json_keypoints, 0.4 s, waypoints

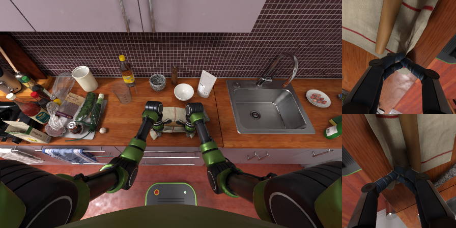R 487 -119 937, 22 -7 -97, 94 -26 23, 0, tips 0 -10 145, 12 0 146, -12 1 146. L 493 83 938, 21 6 -98, -94 -26 -22, 0, tips 0 12 143, 12 3 145, -12 3 144. Base. Head 0 60. Camera 101 0 1828, 50 0 -87, 0 -100 0
{"right": {"points": [460.4, -110.6, 1054.0, 477.6, -116.1, 934.9, 496.3, -121.3, 939.5], "thumb": [0.0, -10.4, 145.3], "index": [11.5, 0.2, 146.3], "middle": [-11.5, 0.8, 146.5]}, "left": {"points": [467.7, 75.5, 1055.4, 483.4, 80.5, 936.1, 502.2, 85.7, 940.5], "thumb": [0.0, 11.9, 143.2], "index": [11.5, 2.6, 144.8], "middle": [-11.5, 2.9, 143.6]}, "base": [0.0, 0.0, 0.000], "head": [-0.001, 1.049]}

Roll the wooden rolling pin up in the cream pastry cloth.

{"right": {"points": [462.2, -111.9, 1055.6, 480.5, -117.3, 936.7, 499.2, -122.3, 941.5], "thumb": [0.0, 16.1, 129.7], "index": [11.5, -20.2, 134.8], "middle": [-11.5, -20.0, 134.8]}, "left": {"points": [467.7, 75.4, 1056.6, 484.5, 80.4, 937.5, 503.3, 85.4, 942.0], "thumb": [0.0, -8.2, 132.7], "index": [11.5, 19.6, 135.1], "middle": [-11.5, 15.7, 135.9]}, "head": [0.001, 1.049]}
